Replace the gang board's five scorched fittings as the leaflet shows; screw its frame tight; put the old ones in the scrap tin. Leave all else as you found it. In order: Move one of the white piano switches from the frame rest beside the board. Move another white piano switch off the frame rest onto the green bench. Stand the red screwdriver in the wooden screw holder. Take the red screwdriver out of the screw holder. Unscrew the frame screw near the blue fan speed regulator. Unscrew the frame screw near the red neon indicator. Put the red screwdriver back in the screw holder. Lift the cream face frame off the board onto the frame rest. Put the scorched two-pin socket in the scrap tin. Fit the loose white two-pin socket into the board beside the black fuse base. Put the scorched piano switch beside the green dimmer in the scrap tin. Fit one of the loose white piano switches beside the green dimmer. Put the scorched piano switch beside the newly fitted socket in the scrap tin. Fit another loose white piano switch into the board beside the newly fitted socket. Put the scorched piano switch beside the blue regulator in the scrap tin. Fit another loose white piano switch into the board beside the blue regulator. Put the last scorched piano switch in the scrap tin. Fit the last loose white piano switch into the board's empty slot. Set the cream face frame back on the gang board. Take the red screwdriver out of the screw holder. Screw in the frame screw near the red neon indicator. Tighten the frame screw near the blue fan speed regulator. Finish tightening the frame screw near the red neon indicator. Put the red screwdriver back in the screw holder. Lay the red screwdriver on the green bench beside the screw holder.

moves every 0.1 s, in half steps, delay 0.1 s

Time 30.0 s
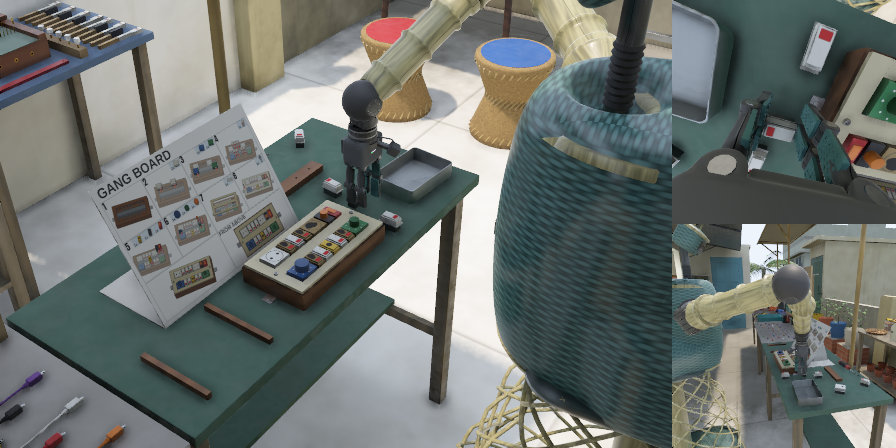C536 R515761648501600499439500421041e603641700

hold
hold
hold
R498500499500500500517
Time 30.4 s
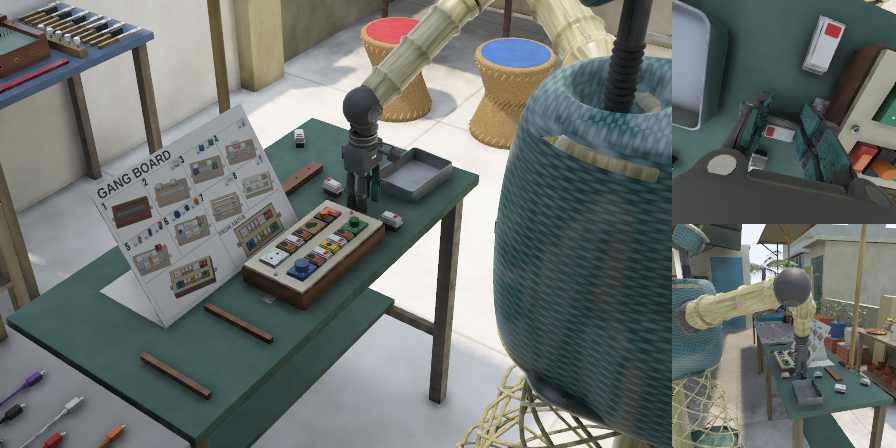C536 R515764648501600499439500421041e603643701

hold
hold
hold
hold
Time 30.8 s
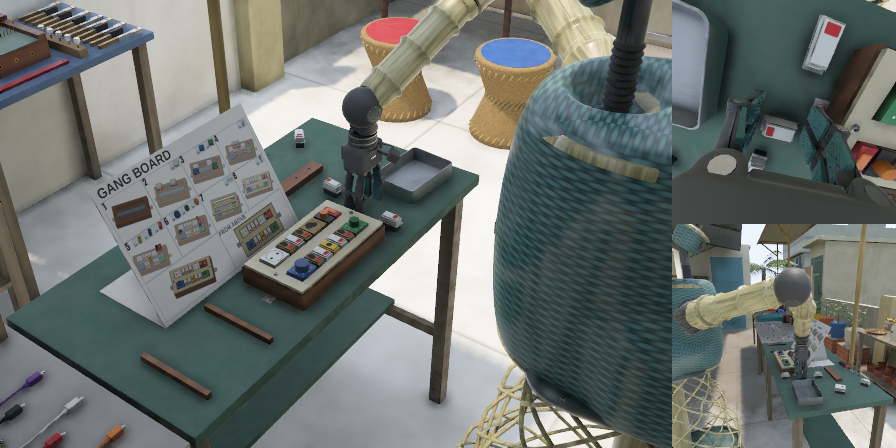C536 R515764648501600499439500421058e602643701

hold
R501472498
R501444498
R501428498e530474496
R500424497e530476496
